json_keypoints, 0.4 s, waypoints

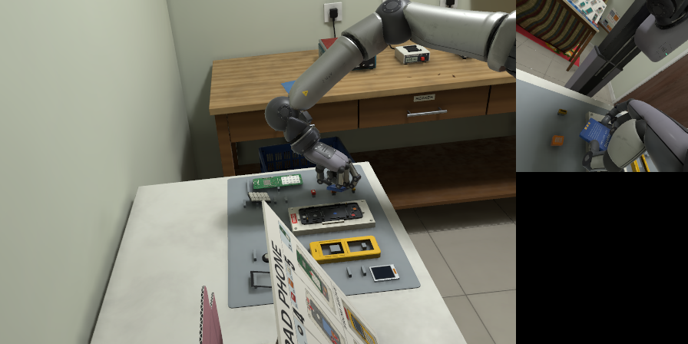R 372 -316 867, -12 -2 -99, -69 72 7, 18, tips 14 18 91, 14 60 92, 5 37 55, -9 35 49. Base. Camera 696 491 1418, -16 -85 -50, -97 24 -9
{"arm": {"points": [386.4, -314.4, 986.0, 385.1, -329.9, 865.5, 358.9, -302.9, 868.2], "thumb": [13.6, 17.9, 91.1], "index": [13.9, 59.5, 91.7], "middle": [5.1, 37.0, 55.1], "ring": [-8.6, 35.3, 48.9]}, "base": [0.0, 0.0, 0.000]}

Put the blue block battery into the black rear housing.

{"arm": {"points": [414.6, -295.2, 980.8, 391.0, -306.9, 862.5, 382.8, -273.8, 865.9], "thumb": [13.2, 20.3, 90.1], "index": [14.1, 55.8, 90.5], "middle": [5.1, 36.7, 56.2], "ring": [-8.6, 34.9, 50.0]}, "base": [0.1, -0.2, 0.000]}
